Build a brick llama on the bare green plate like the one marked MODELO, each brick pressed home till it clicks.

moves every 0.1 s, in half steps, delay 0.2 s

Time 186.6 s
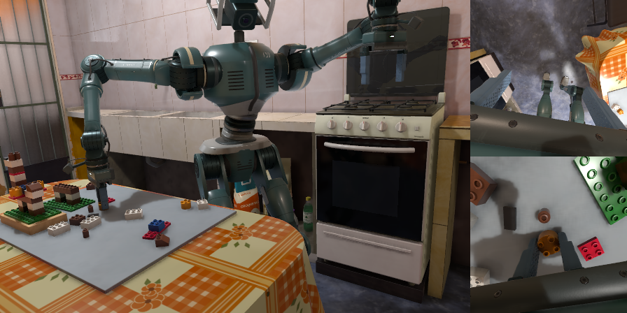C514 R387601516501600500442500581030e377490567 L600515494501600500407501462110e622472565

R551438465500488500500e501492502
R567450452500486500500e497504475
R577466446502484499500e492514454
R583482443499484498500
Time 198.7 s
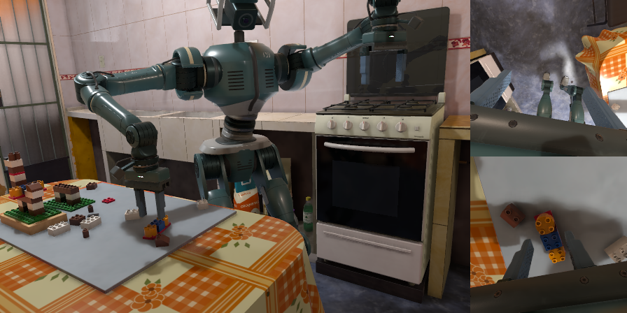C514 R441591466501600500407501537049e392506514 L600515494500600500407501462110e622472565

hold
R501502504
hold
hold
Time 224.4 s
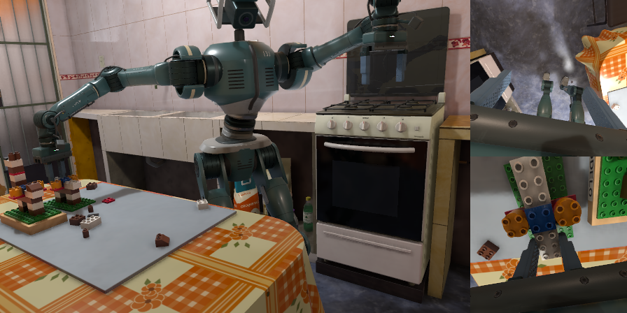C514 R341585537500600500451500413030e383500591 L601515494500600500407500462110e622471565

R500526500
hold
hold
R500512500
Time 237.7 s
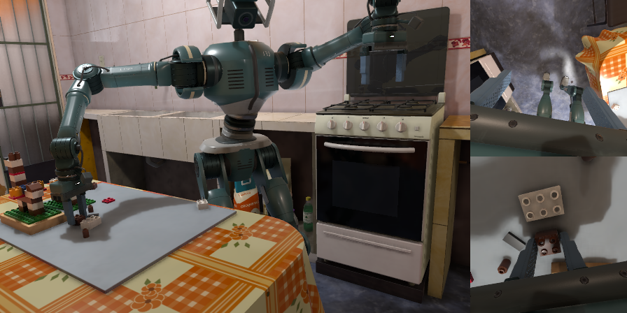C514 R378601489501600500465501406032e377499547 L600515494500600500407501462110e622471565

hold
R497474503
R492448512e495496547
R478432530500504500500
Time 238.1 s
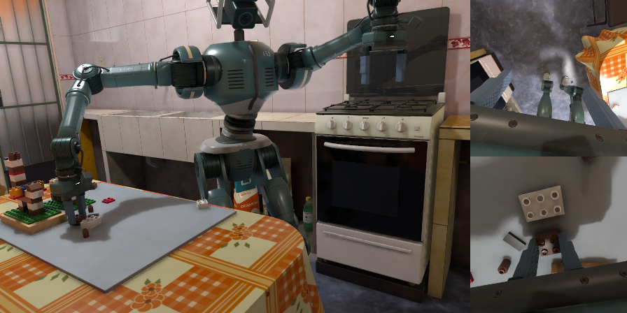C514 R378599489501600500465501406030e377498549 L600515494501600500407501462110e622471565

R464428544
R456432556500506500500
R452436564500506500500e507486583
R449442567500506500500
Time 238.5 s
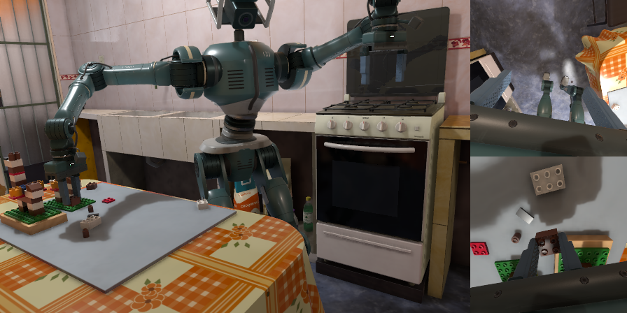C514 R372586496500600500463500407030e376497560 L600515494500600500407501462110e622471565

R449444567500506500500
R446448571500506500500
R444454571500506500500e519484559
R441464575502506499500e519492553
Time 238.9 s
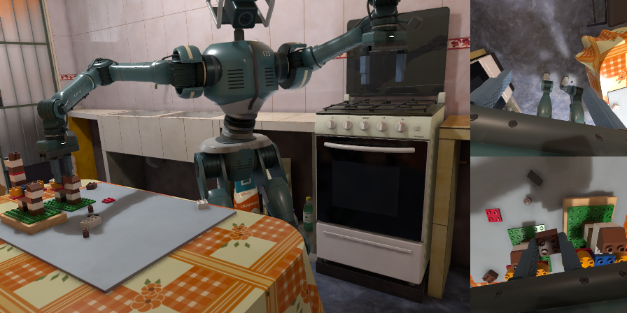C514 R360572512500600499458500409030e379491580 L600515494500600500407501462110e622471565

R440474577502506499500e520494550
R440494577500508500500e515502539
R443514574e512510530
R454532559500504500500e507516519
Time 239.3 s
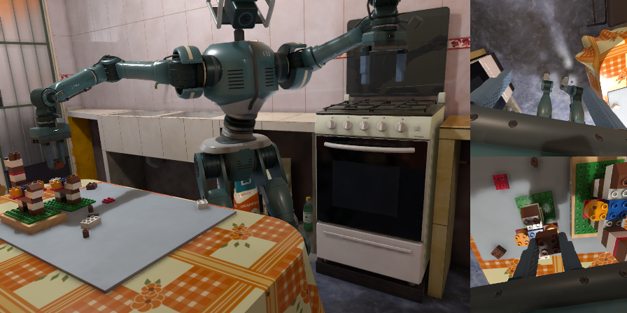C514 R347567528501600499454500411030e383491591 L600515494500600500407501462110e622471565

R469544542501504502500e500520506
R485542521e497520499
R493536509
R499522503500500500500
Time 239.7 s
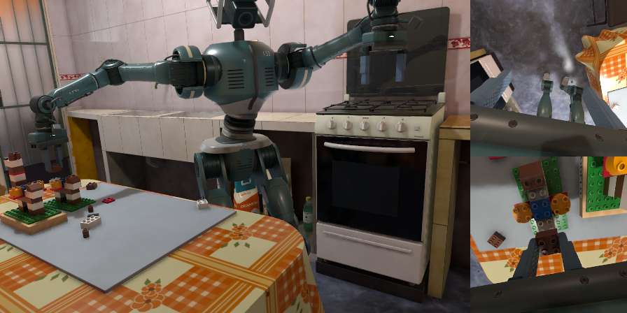C514 R340574537501600500451500413030e384493593 L600515494500600500407501462110e622471565

R498506501
hold
hold
R501504497
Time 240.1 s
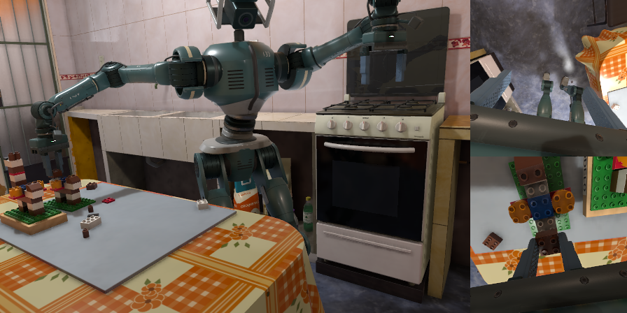C514 R340577538500600499451500413030e384496593 L600515494500600500407501462110e622471565

R501510497
R500512500503500501500
R500512500
R500514500500500500500
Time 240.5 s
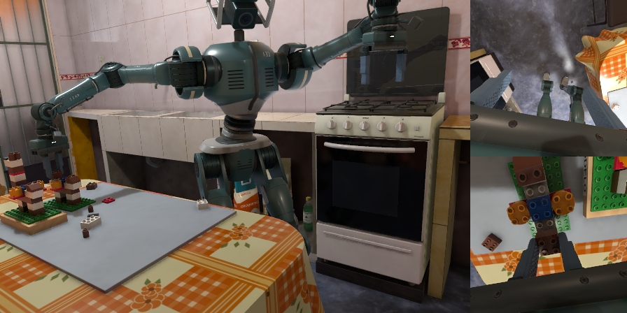C514 R340579538500600500451500413030e383496592 L600515494500600500407501462110e622471565

R500516500
R500522500
R500526500
hold
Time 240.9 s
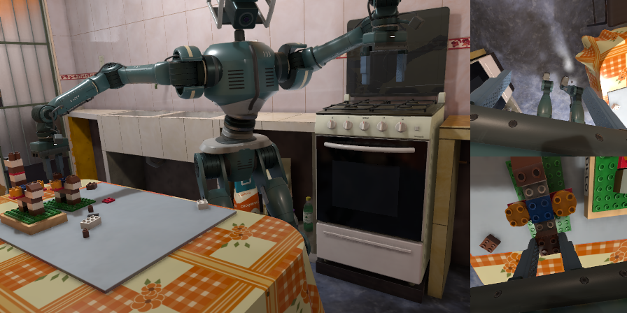C514 R340580537500600500451500413030e383497591 L601515494500600500407500462110e622471565

hold
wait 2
R500512500
R500502500500500500510
R500500500500500500508
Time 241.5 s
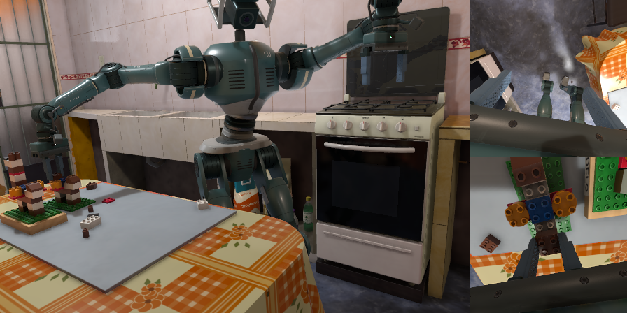C514 R340580537500600500451500413030e383497591 L601515494500600500407500462110e622472565

hold
hold
hold
hold
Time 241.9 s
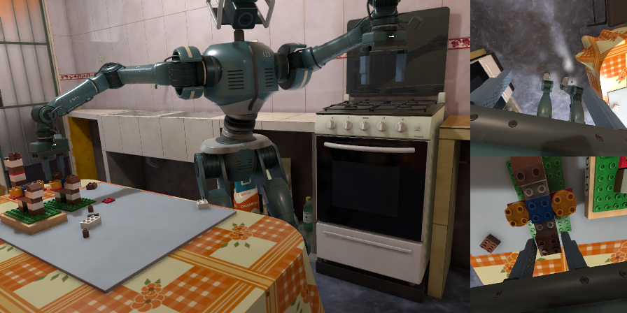C514 R340580538500600500451500413038e383496592 L600515494500600500407501462110e622471565

R500468500e502492506
R502438499500498500511e507476512
R512434497500488500500e507472512
R526448490500476500500
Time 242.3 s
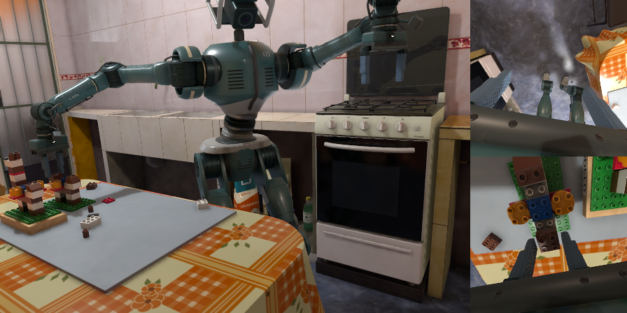C514 R340574537500600500452500412043e384494593 L600515494501600500407501462110e622471565

R544472480500468500500
R558496473502464499500
R565510468502460499500
R570514466500460500500e500502500
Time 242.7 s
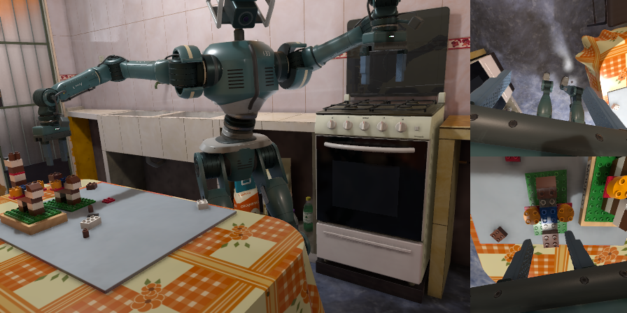C514 R349567534500600500472500404049e385489595 L600515494500600500407501462110e622471565

R571514468500462500500e499504498
R571514468500462500500e496506495
R572516465499460498500e492504486
R572516465499460498500e491502482
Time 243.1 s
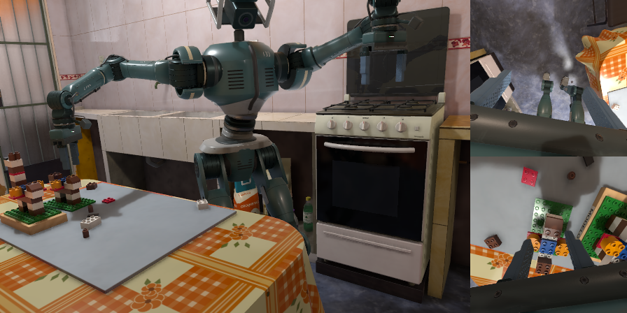C514 R364570527500600501501501400049e385490594 L600515494500600500407501462110e622471565

R574516469502460499500
R572514469500462500500
R572516469500462500500
R573516471500460500500
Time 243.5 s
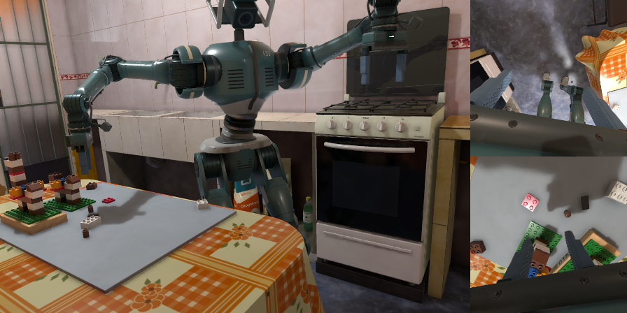C514 R379573520500600501530501405049e383490589 L600515494500600500407501462110e622471565

R574516475500460500500e487510467
R575514477499462498500
R577514476499460498500
R575516479502460499500
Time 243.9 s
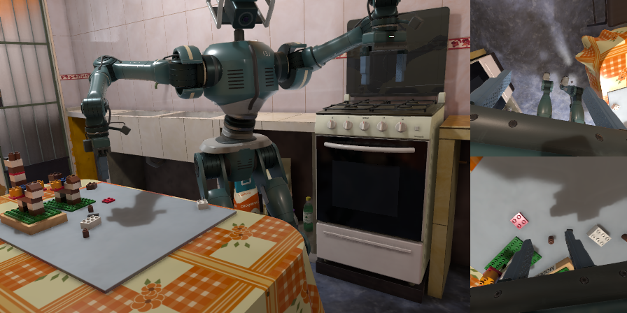C514 R395576515500600500556500417049e380491582 L600515494501600500407501462110e622471565

R577516482502462499500
R576514485500462500500e489512444
R577514487499462498500e492516441
R577516489499462498500e496518431
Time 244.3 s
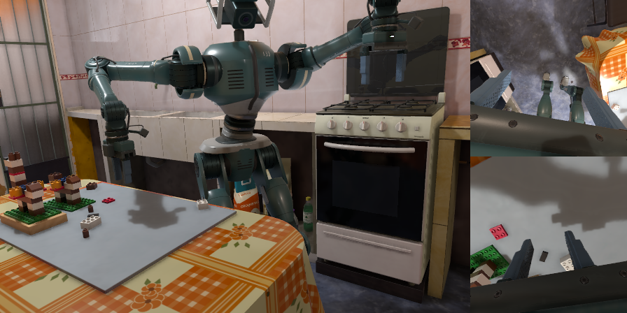C514 R412580511500600501578501437049e377493569 L600515494501600500407501462110e622471565

R578516491500462500500
R579514492500460500500
R581514494500460500500
R580516496499462498500
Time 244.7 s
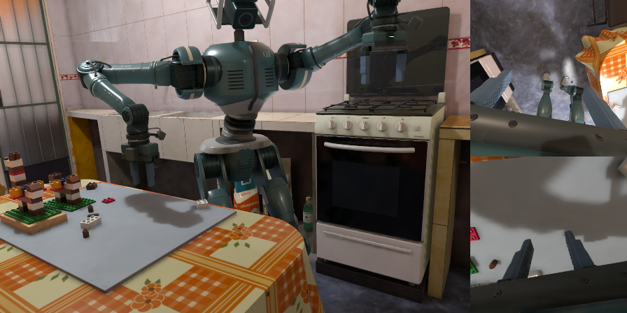C514 R428583509500600501593501463049e377496553 L600515494501600500407501462110e622471565

R582516495499460498500
R580514496500460500500
R579514494500462500500
R582516495501462497500
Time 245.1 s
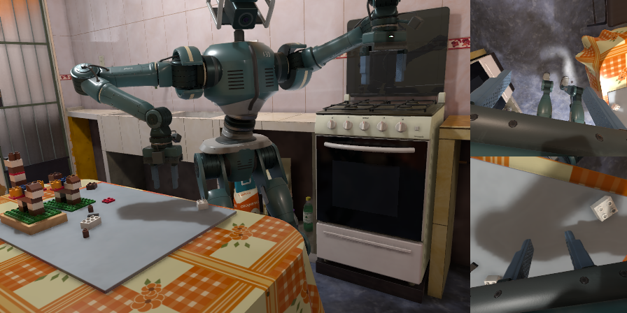C514 R443586509500600500599500487049e379499537 L600515494501600500407501462110e622471565

R578518497501462497500e554520408
R576520496500462500500
R561526495500470500500
R542530498500480500500
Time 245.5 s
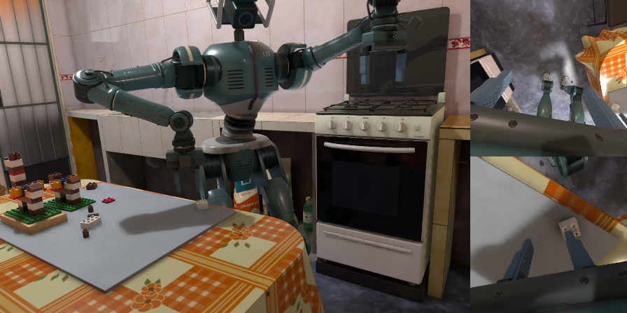C514 R462590508500600501598500520049e393505512 L600515494501600500407501462110e622471565

R522520500499490498500
hold
hold
R500500500500500500500
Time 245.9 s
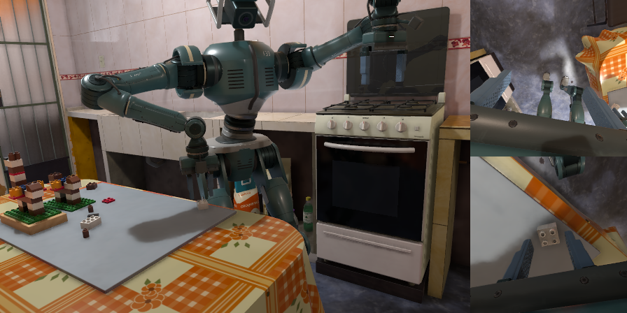C514 R468594508500600501596500529049e399508505 L600515494501600500407501462110e622471565

hold
R500502500
R500514500
R499526498
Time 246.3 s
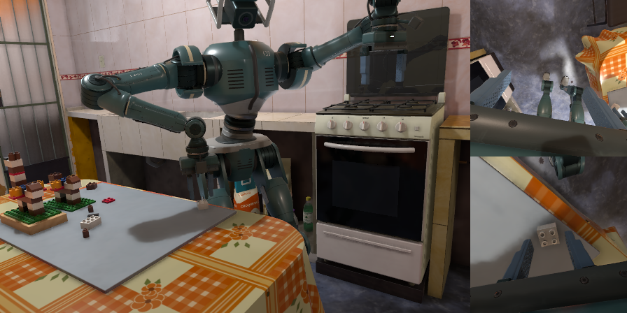C514 R468594508500600501596500529049e399508505 L600515494500600500407501462110e622471565

R499530498
R500526500
R501516502
R501506502
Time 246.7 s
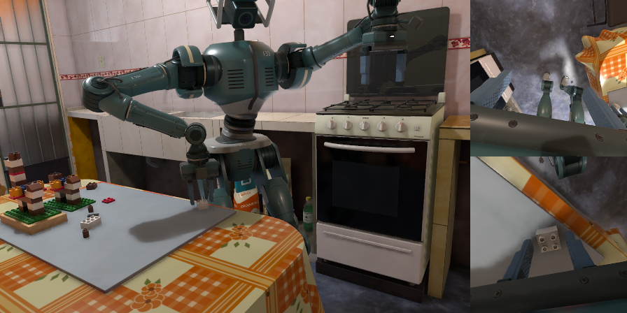C514 R468600507500600501596500529049e401511504 L600515494500600500407501462110e622471565

hold
R500500500500500500460
R500500500500500500460
R500500500500500500460
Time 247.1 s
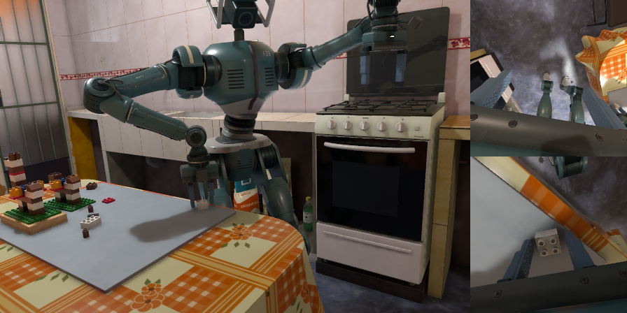C514 R468601508500600501596500529043e401511504 L600515494500600500407501462110e622471565

R500500500500500500466
hold
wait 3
R490472497500498500500
R480442497500496500500
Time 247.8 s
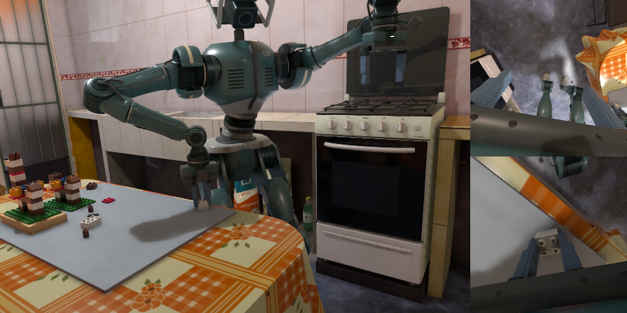C514 R468601508500600501596500529030e401511504 L600515494500600500407501462110e622471565

R455428496500492500500
R431428495500488500500
R413434493500484500500
R406440496501484502500
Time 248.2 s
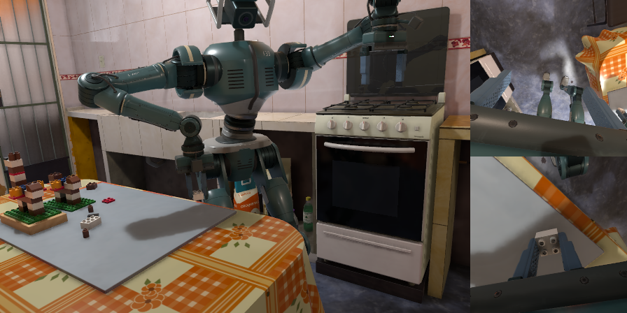C514 R461589507500600501594499533030e390504516 L600515494500600500407501462110e622471565

R400446499501482502500e448480635
R400452503501482502500e461488636
R396456509500482500500e476494641
R396462513500482500500e490492631
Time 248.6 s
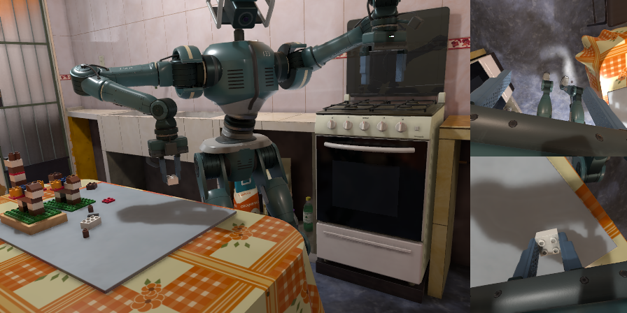C514 R441576506501600501590499544030e378499545 L600515494500600500407501462110e622472565

R395468518501480502500e502488620 Le500496500
R395474522501480502500e510484608
R395482529501482502500e518490598
R394486531500482500500
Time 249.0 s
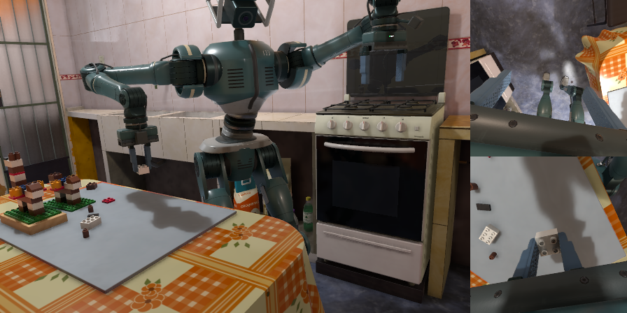C514 R419568509501600501583499556030e377496571 L600515494500600500407501462110e622471565

R394492536500480500500
R395498539501480502500
R398500541501482502500e522496551
R398500541500482500500e521502548
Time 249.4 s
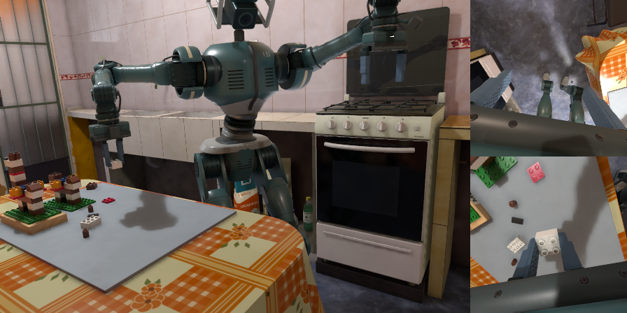C514 R397566516502600500575499567030e382493589 L600515494500600500407501462110e622471565

R397500543500482500500e518500534
R398500542500482500500e513496521
R398500541500482500500e508502516
R398500541501482502500e502508506
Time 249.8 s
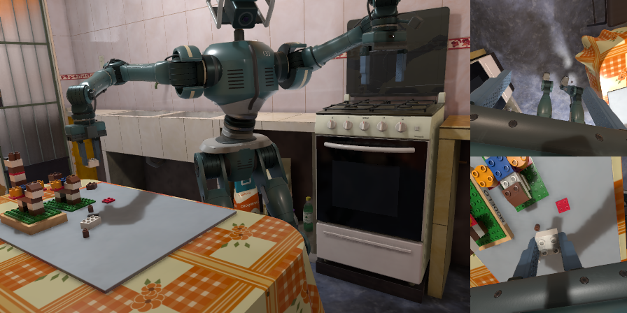C514 R375566524502600500565499576030e386493597 L600515494500600500407501462110e622471565

R398502541501482502500e501506502
R401504539500482500500e494510491
R414508534500484500500e494516490
R431518527501488502500
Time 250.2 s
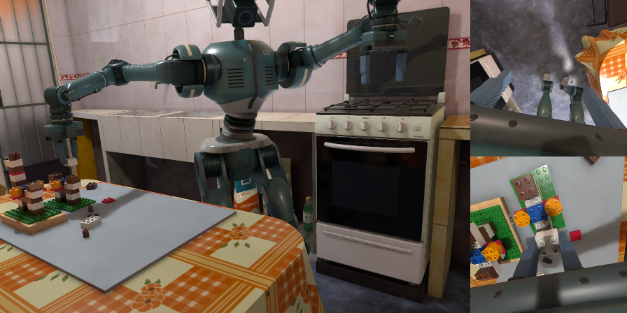C514 R353567533502600500555499583030e386495597 L600515494500600500407501462110e622471565

R455528516501492502500
R477528507
R491520504500498500500
hold
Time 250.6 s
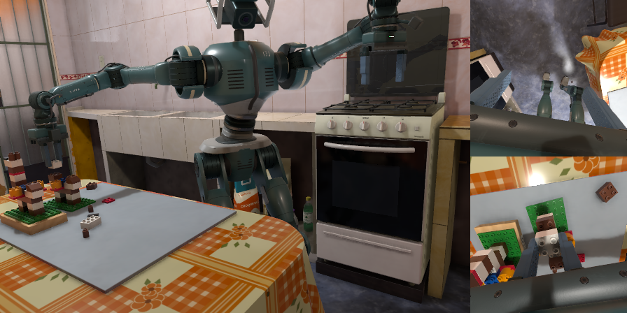C514 R340571537502600500548499587030e384498594 L600515494500600500407501462110e622471565

hold
hold
hold
R500506500
R500512500
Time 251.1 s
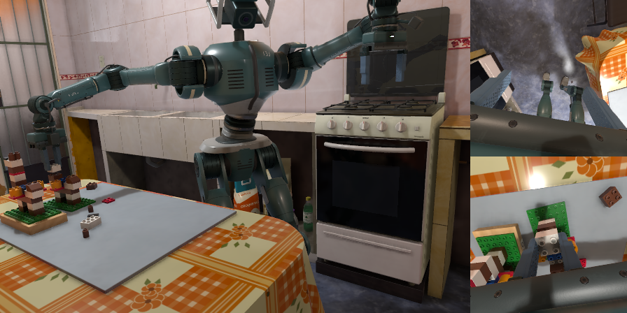C514 R339572538502600500548499588030e384499594 L600515494500600500407501462110e622471565

R501514497
R502512499
R500512500
R501518502
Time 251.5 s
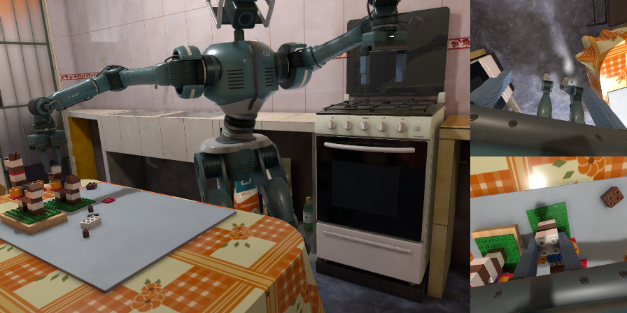C514 R339574538502600500548499588030e384499594 L600515494500600500407501462110e622471565

R501526502499500498500
R501532502
R501534502
hold
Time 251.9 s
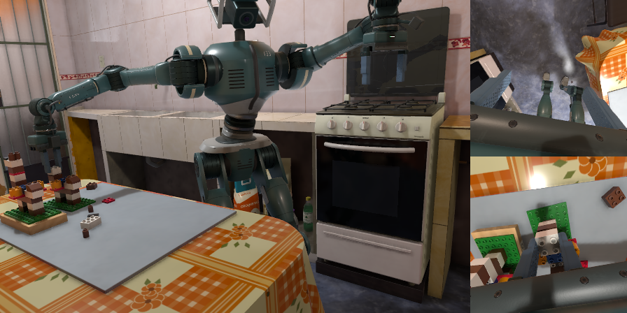C514 R339575538501600500548500588030e384500593 L601515494500600500407500462110e622471565

hold
R501520502
R500508500
R500498500
R500490500e501502502
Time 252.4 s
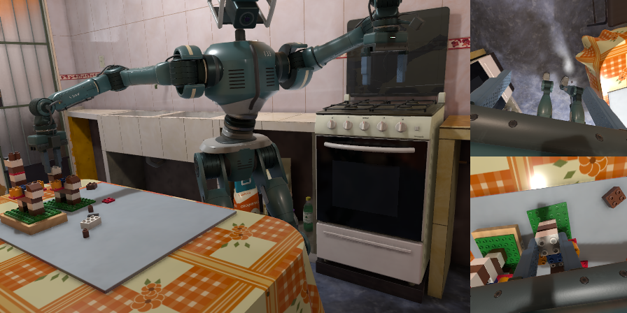C514 R339575538501600500548500588030e384499593 L601516494500600500407500462110e622471565

hold
R503494501
hold
R500500500
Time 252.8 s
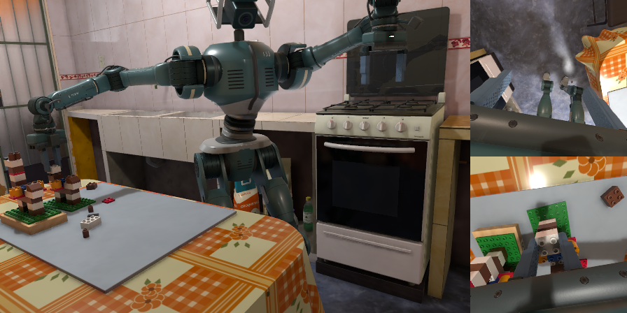C514 R339573538502600500548499588030e384499594 L600515494500600500407501462110e622471565

hold
R498504501
R499506503502500499500
R501508502
R500510500
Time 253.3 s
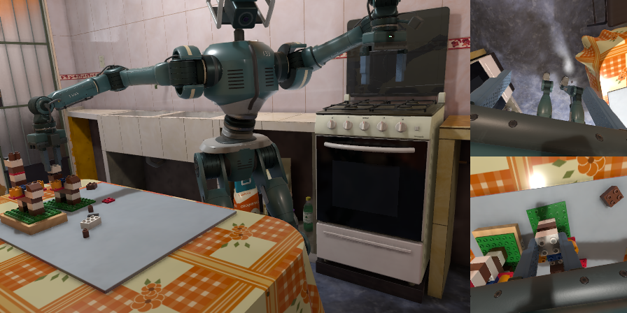C514 R339573538502600500548499588030e384499594 L600515494500600500407501462110e622471565

R500514500
R500518500
R500526500
R500532500
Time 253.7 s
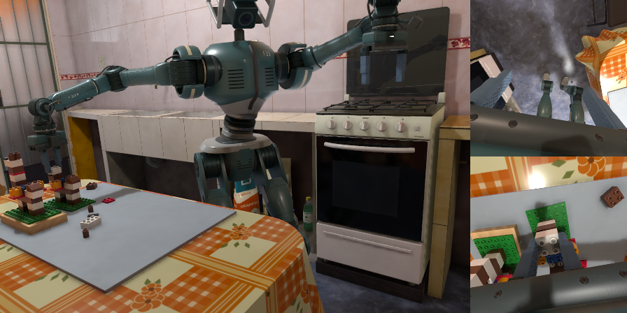C514 R339575538502600500548499588030e384500594 L601515494500600500407500462110e622471565

hold
hold
hold
R500520500
